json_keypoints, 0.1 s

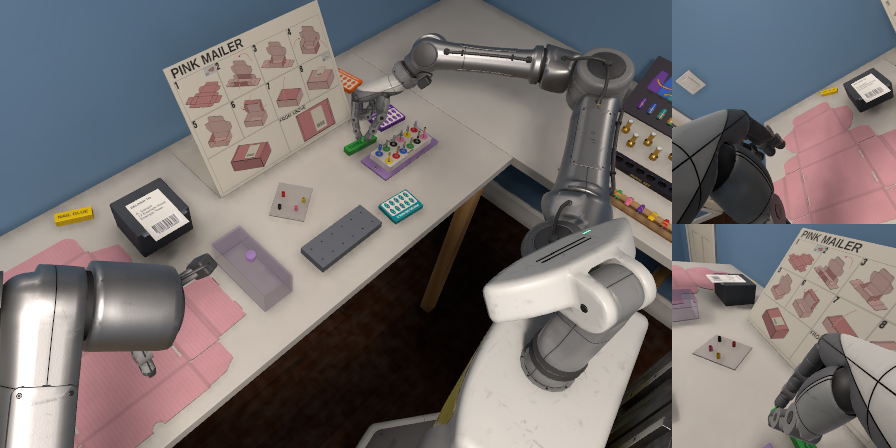R 582 -449 93, -13 35 -93, 91 41 3, 0, tips 17 41 135, 17 60 135, 7 49 68, -11 46 61. L 509 281 335, 0 0 -100, -100 0 0, 104, tips 9 10 133, 25 -112 135, 6 -113 135, -11 -113 131. Camera 143 417 977, 30 -54 -78, -82 -56 7
{"right": {"points": [597.6, -491.8, 203.9, 573.2, -453.6, 92.3, 591.3, -445.3, 93.0], "thumb": [16.9, 40.8, 134.5], "index": [17.3, 60.3, 135.5], "middle": [7.3, 48.6, 68.2], "ring": [-11.0, 46.1, 60.5]}, "left": {"points": [509.2, 281.0, 454.5, 447.2, 281.1, 334.6, 570.9, 281.1, 334.4], "thumb": [8.8, 9.9, 133.1], "index": [24.9, -112.5, 134.8], "middle": [6.5, -112.6, 135.3], "ring": [-11.4, -113.2, 131.3]}}

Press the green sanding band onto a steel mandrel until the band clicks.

{"right": {"points": [586.2, -554.7, 202.7, 556.1, -505.6, 96.9, 574.0, -496.8, 97.8], "thumb": [18.0, 49.1, 131.2], "index": [18.3, 51.7, 132.6], "middle": [7.3, 48.6, 68.0], "ring": [-11.0, 46.2, 60.5]}, "left": {"points": [509.1, 280.7, 454.6, 447.2, 280.8, 334.6, 570.9, 280.8, 334.6]}}
